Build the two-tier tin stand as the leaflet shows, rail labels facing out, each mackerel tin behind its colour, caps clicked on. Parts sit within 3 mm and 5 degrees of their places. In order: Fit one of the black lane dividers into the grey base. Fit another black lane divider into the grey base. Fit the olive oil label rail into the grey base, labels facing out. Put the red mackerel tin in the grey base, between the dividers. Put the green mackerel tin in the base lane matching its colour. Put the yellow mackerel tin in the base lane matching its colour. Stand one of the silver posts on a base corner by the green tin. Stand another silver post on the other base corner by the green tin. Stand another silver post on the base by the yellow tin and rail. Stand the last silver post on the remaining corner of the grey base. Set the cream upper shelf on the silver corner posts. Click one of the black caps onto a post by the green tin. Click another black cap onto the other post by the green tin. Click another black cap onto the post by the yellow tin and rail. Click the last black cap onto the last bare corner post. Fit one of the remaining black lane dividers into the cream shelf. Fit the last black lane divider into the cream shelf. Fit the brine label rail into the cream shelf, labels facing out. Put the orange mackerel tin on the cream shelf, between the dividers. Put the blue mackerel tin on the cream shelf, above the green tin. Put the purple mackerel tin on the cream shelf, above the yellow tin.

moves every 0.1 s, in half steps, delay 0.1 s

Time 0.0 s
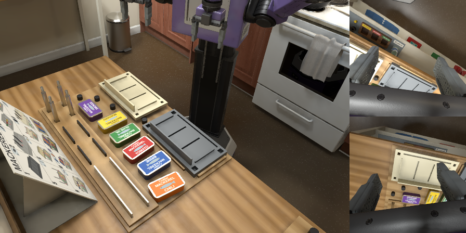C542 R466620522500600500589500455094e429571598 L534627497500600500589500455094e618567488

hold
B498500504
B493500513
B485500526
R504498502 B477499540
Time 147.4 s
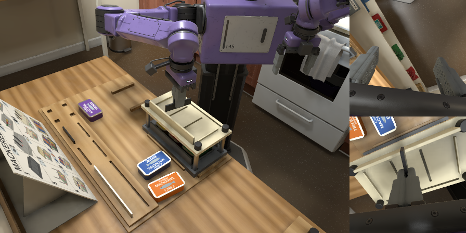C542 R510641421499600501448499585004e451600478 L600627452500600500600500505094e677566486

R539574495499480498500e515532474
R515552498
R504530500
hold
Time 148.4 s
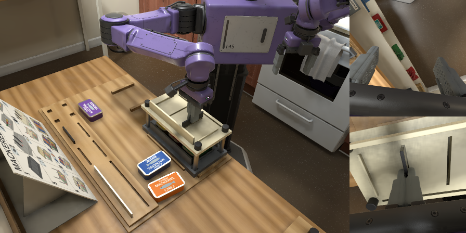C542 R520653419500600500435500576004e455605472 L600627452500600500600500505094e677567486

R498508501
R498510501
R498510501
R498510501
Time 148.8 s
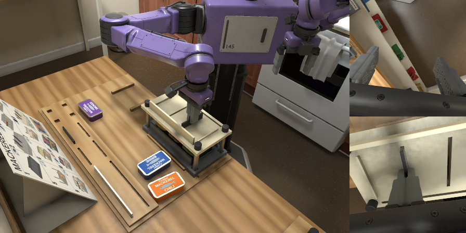C542 R520655419500600500435500576004e454605472 L600627452500600500600500505094e677567486

R500510500
R500510500
hold
hold
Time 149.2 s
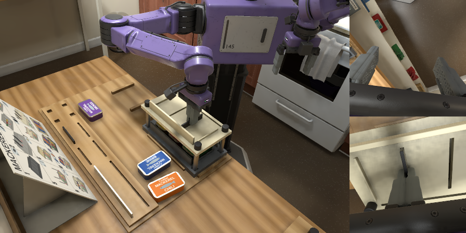C542 R519656419500600500435500576004e454606472 L600627452500600500600500505094e677567486

hold
hold
R500500500500500500514
hold
hold
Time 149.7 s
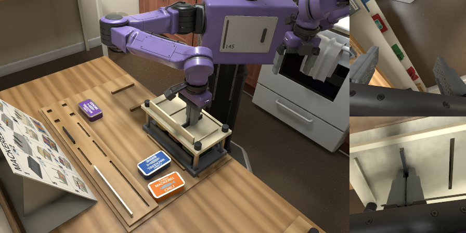C542 R519656419500600500435500576018e454606472 L600627452500600500600500505094e677567486

hold
R500498500
R500482500
R497464502
R479442501500508500500
R454432502500520500500
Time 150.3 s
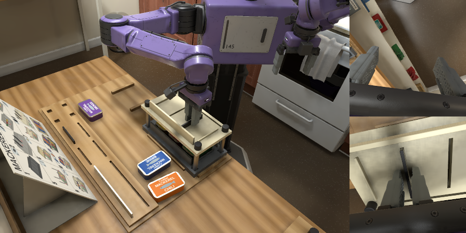C542 R519655419500600500435500576018e454605472 L600627452500600500600500505094e677567486

R415438503500538500500
R378454508500552500500e453502572
R350478509500564500500
R337496510500568500508
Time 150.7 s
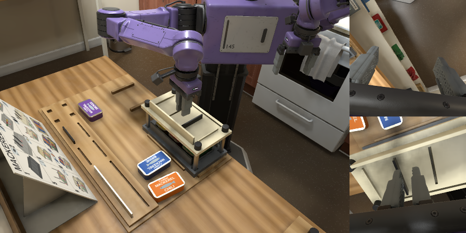C542 R509645420500600500448500586018e450602479 L600627452500600500600500505094e677567486

R332514510501570502500
R334524509501572502500
R334534509501572502500
R334538509501572502500
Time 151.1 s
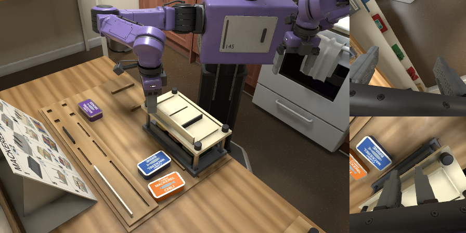C542 R484645422500600500483500599026e443606493 L600627452500600500600500505094e677567486

R335546511501570502500
R337550510501570502500
R338556512501568502500
R341560510500568500500
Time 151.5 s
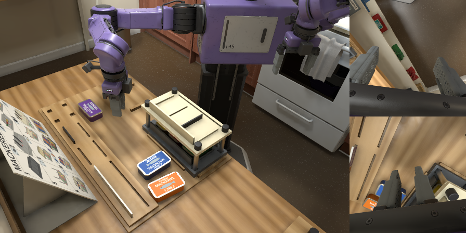C542 R458652423500600500521500598026e440610504 L600627452500600500600500505094e677567486

R344566510501566502500
R345572509499566503500
R353582509499562503500
R368588507499556503500
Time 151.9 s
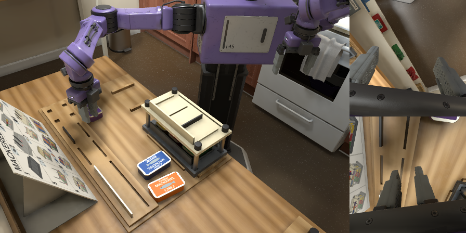C542 R433662425501600501555499584026e439613508 L600627452500600500600500505094e677567486

R400582506499542503500
R434570504499528503500
R464546503
R486524500
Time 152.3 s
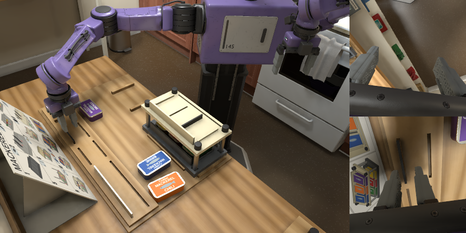C542 R416675426501600501575499567026e439613506 L600627452500600500600500505094e677567486

hold
hold
hold
R502512499
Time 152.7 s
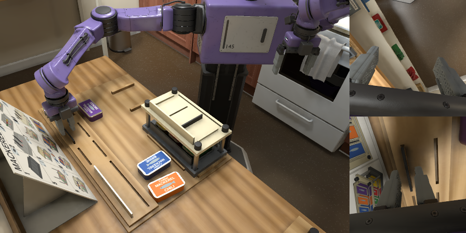C542 R414678426500600501576500565026e439613506 L600627452500600500600500505094e677567486

R500524500
R500534500498500501500
R499534498
R500526500
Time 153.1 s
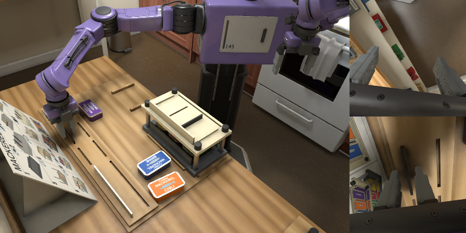C542 R414681426500600500576500565026e439613505 L600627452500600500600500505094e677567486

hold
hold
R500500500500498500474
hold
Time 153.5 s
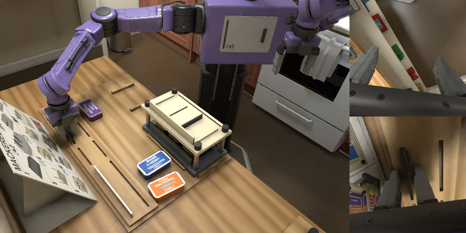C542 R414684426500600500576501565021e439614505 L600627452500600500600500505094e677567486

hold
hold
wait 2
R500486500
R503468501
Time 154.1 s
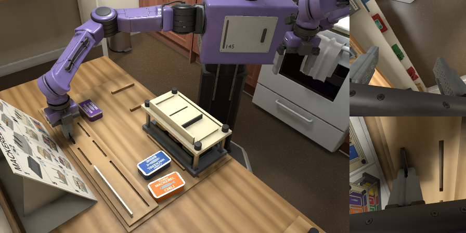C542 R414684426500600500576500565004e439614505 L600627452500600500600500505094e677567486

R517440501500492500500
R538416505500484500500
R570398506500468500500
R600394509500454500500
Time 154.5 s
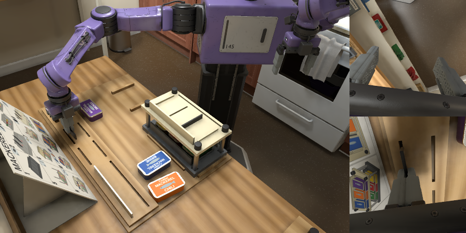C542 R417675426499600500573501569004e439613507 L600627452500600500600500505094e677567486

R622396511502442499500
R635404512502436499500
R642410513502432499500
R648418514502430499500
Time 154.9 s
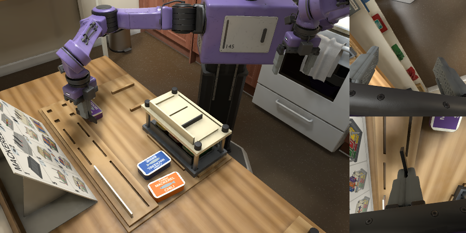C542 R435659428500600499549501587004e439614511 L600627452500600500600500505094e677567486

R652424514502426499500
R655430514502426499500
R659438514502424499500
R660444515502424499500
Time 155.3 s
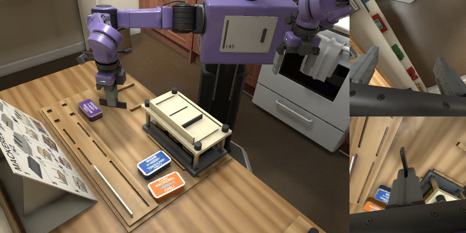C542 R459647429500600499512501599004e439612509 L600627452500600500600500505094e677567486

R665454515502422499500
R666466517502420499500e516472431
R669484517502420499500
R664506518502422499500
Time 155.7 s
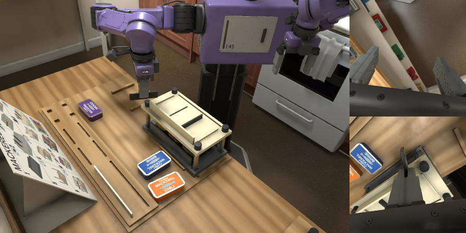C542 R484639431499600499471500596004e440607501 L600627452500600500600500505094e677567486

R643538514502432499500
R613566512502446499500
R574578508501466497500
R541574505501480497500
